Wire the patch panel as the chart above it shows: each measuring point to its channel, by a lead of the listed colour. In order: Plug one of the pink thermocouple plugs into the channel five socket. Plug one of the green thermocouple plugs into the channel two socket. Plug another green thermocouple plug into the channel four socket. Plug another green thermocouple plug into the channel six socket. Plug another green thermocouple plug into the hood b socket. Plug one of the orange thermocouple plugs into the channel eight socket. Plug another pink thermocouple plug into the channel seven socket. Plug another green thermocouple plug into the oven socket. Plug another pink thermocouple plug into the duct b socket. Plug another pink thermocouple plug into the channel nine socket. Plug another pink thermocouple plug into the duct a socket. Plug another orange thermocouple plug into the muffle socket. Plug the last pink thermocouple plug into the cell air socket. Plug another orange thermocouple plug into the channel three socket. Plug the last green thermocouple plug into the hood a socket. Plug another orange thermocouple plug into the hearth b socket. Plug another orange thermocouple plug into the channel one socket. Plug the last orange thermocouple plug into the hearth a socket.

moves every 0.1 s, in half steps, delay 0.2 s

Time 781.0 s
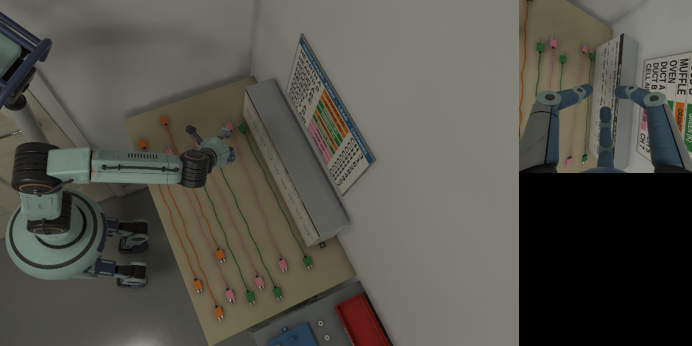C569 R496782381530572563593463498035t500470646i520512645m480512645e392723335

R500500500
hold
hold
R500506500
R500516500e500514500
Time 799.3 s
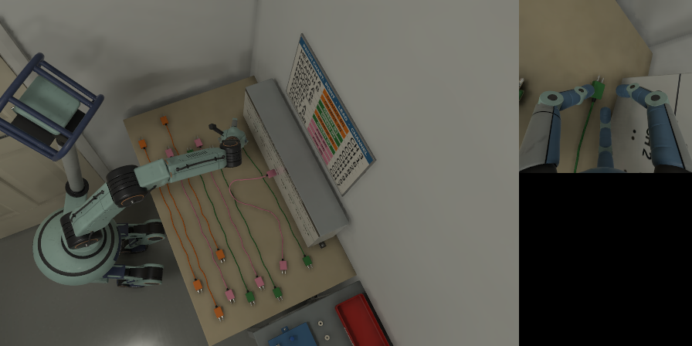C569 R505856429503571570588465532038t500472646i524513646m477513646e425794350

R510502490500476502500
R506506492500482502500
R504508496500488500500
hold
hold
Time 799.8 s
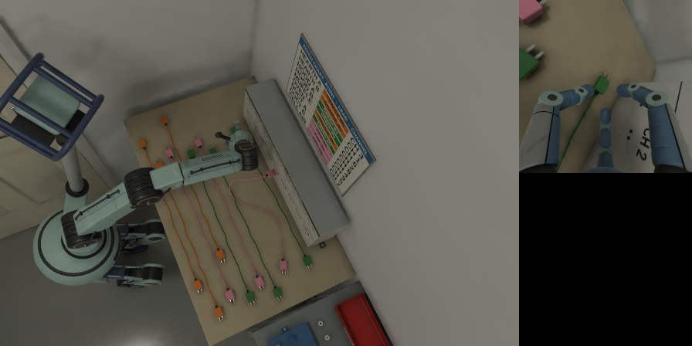C569 R507856426486571569578465552040t500472646i524514646m476514646e434803352

hold
R497504516
R493510532
R491518536
R491524528
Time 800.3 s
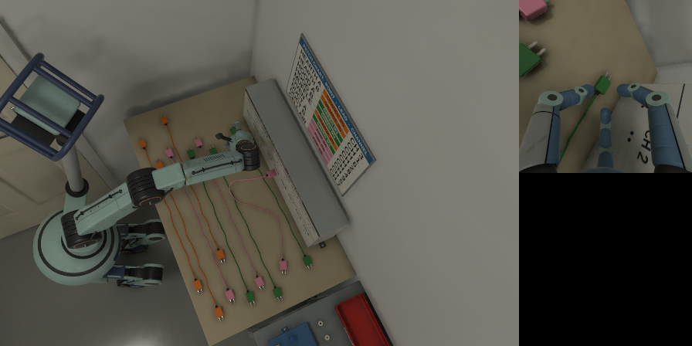C569 R507856427484571569577465554040t500472646i524514646m476514646e435804353

R495526518
R496524510
R498518504
R500512500
R500510500
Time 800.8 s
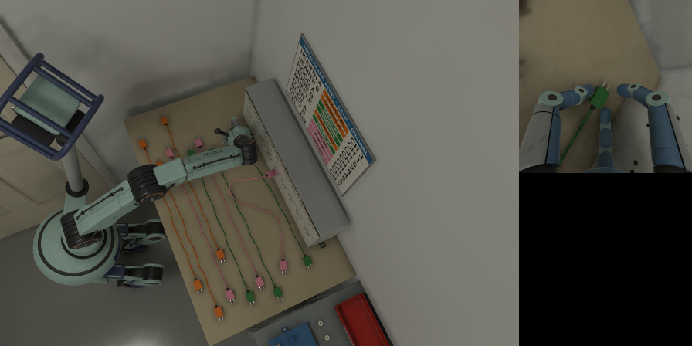C569 R505863433484571568577465554040t500472646i524514646m476514646e436806356

Rt500498501
Rt500509501i490495500m509493500
hold
R502504502t500510501i490494500m510493500
R502496500t500501499i498499499m503496498
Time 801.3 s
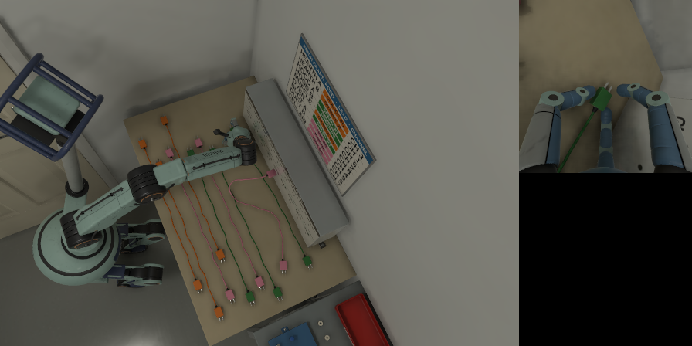C569 R504863433484571569577465554035t500476646i523513646m478514646e436806356

R500488500t500506496i494496495m510491493
R498478498t500512493i488493492m517487489
R496472496t500509496i495497497m509492495
R494470494t500507497i501501501m504492497
R494472492
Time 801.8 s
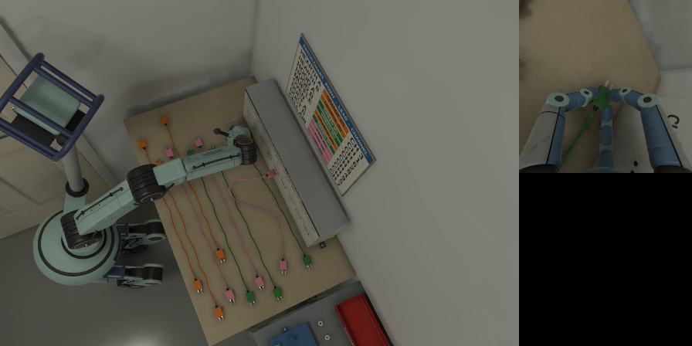C569 R504861433484571569577465554019t500480646i510506642m484513646e435805356

R494476492m503490497
R494484494t500506497
R496492496
hold
hold
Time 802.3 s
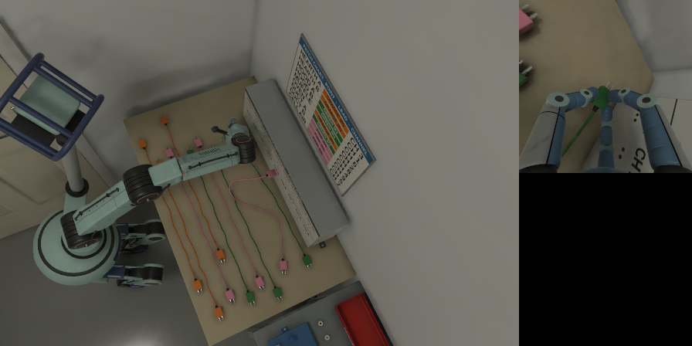C569 R503854432484571569577465554020t500480646i511506643m483513646e433802354

hold
R500490500500508500500
R500482500500518500500
R498478496500526500500
R500480496500532502500
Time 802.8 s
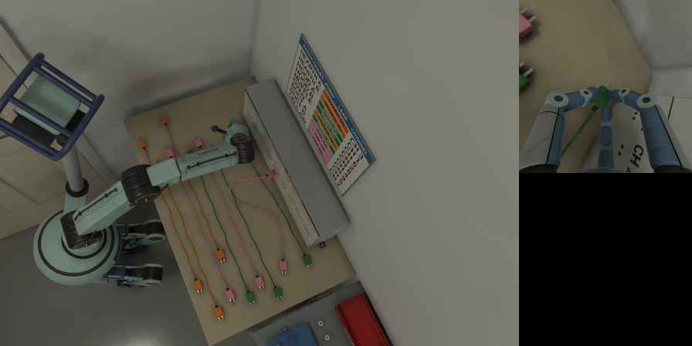C569 R503853431487571569579465550020t500480646i511506643m482512646e432801354

R500482494500536502500
R498484494500536500500
R498484492500536500500t500508497i499499499m506491497
R500488492498536500500
R500490490498536500500t500507497i500499500m505491497
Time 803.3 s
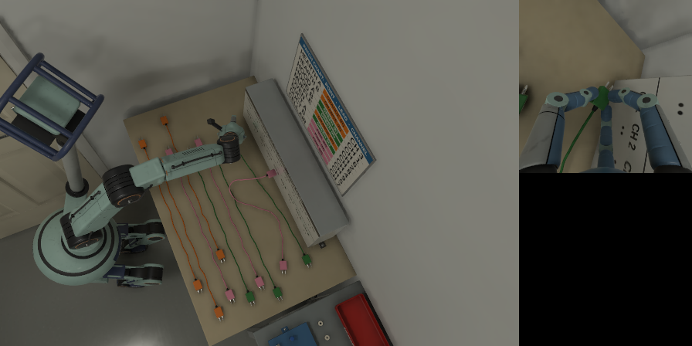C569 R503848430508571570591466524020t500480646i511507643m482512646e421792349

R500490490500538500500t500507497m507491496
R500492488500538502500t500509496i498499499m509490495
R502496486498538502500t500506497i500501500m506491496
R502498486498536500500
R502502488500536500500t500507497m507491496
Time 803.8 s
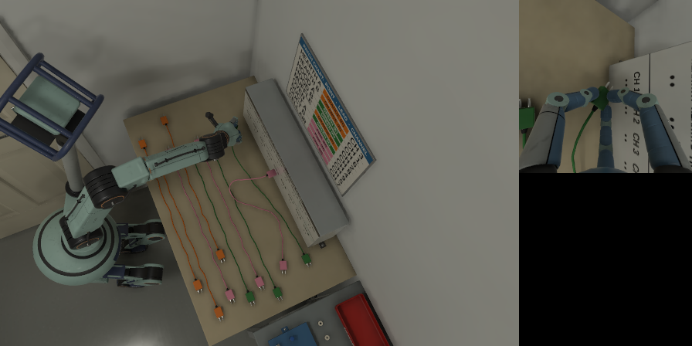C569 R504846427531572563594467491019t500480646i510505642m481512647e411785346

R504504488500538502500t500507498m506492497
R506506490500538502500
R508506492500536500500t500507497i500499500m507491496
R510508494500536500500i501500500m507492496
R512508498500538502500
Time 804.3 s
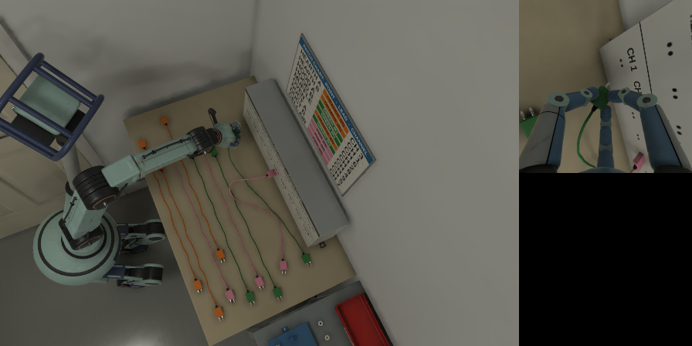C569 R506847423550572549586468460020t500480646i510506643m481512647e405782344

R514508500500538502500
R516506501500538500500
R516504503500536500500
R516502505500532500500t500508497i498499499m509491495
R514500506502528498500t500506497i499500500m507492496
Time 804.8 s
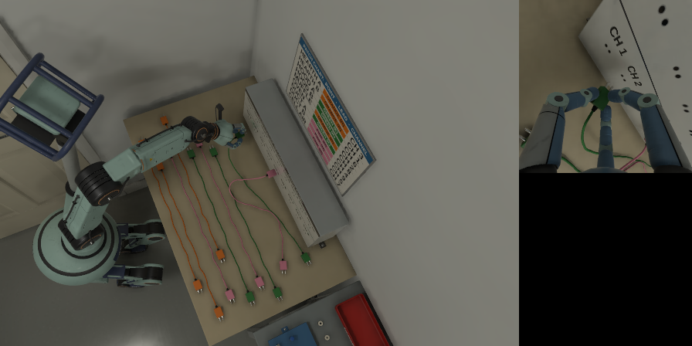C569 R509849423562572529568468434020t500480646i511506643m481512647e406783347

R514502506500520498500
R514502508500510500500t500506498i501500501
R510500506
R504500500500502500500
hold
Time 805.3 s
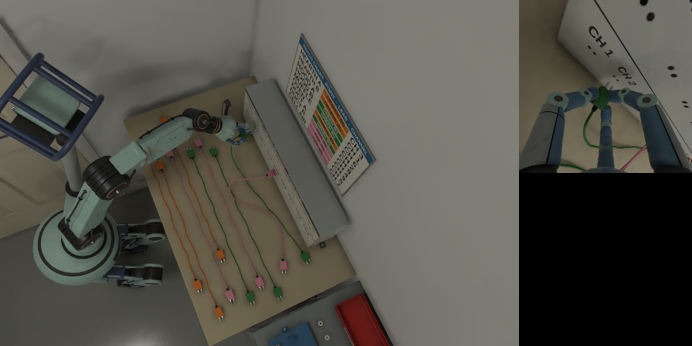C569 R513849424567572518555469422020t500480646i511506643m482512646e410786353

hold
hold
R506498502500494498500
R514498506498490498500
R516498505
R512500506
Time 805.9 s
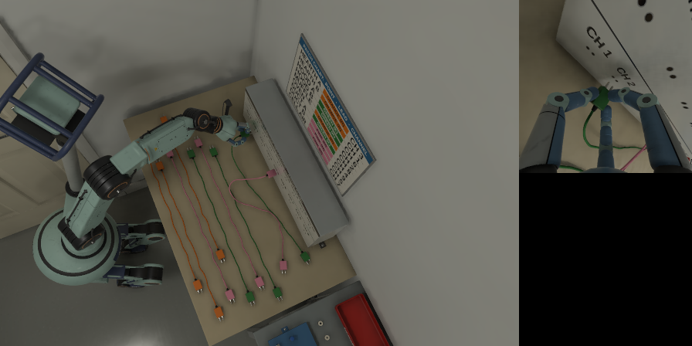C569 R514849424567572519555468423020t500480646i511506643m482512646e411786353

R510500504
R510500504
hold
Rt500508497i498499499m509491496
Rt500510496i496498498m510490495
